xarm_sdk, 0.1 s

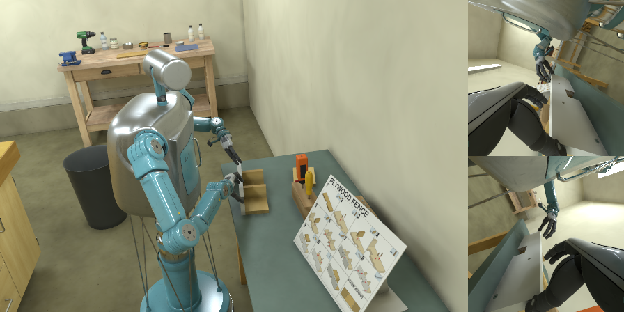R 318 42 99, 44 44 -78, -16 90 41, 84, tips 12 -5 124, 22 94 125, 4 94 125. L 277 293 99, 56 -26 -79, -16 90 -41, 85, tips 11 6 123, 21 -94 125, 4 -94 125. Base. Camera 565 -1404 1055, -16 87 -47, 99 13 -8
right.set_servo_cartesian([318.5, 41.8, 98.6, 152.1, 27.6, 176.4])
right.set_gripper_position(748)
right.move_thumb(11.6, -5.4, 123.5)
right.move_index(21.5, 94.0, 125.0)
right.move_middle(3.9, 94.1, 125.0)
left.set_servo_cartesian([276.6, 292.9, 99.3, -152.5, 27.5, -156.5])
left.set_gripper_position(752)
left.move_thumb(11.2, 5.7, 123.5)
left.move_index(21.2, -94.2, 125.2)
left.move_middle(4.3, -94.3, 125.1)
base.move(0.0, 0.0, 0.0)

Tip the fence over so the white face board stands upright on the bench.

right.set_servo_cartesian([315.6, 44.0, 100.8, 150.0, 26.8, 176.1])
right.set_gripper_position(448)
right.move_thumb(20.8, 29.1, 123.8)
right.move_index(21.5, 94.1, 125.0)
right.move_middle(3.9, 94.3, 125.0)
left.set_servo_cartesian([274.8, 289.7, 99.5, -150.6, 26.6, -156.3])
left.set_gripper_position(446)
left.move_thumb(22.6, -29.0, 123.5)
left.move_index(21.1, -94.6, 125.1)
left.move_middle(4.4, -94.0, 125.1)
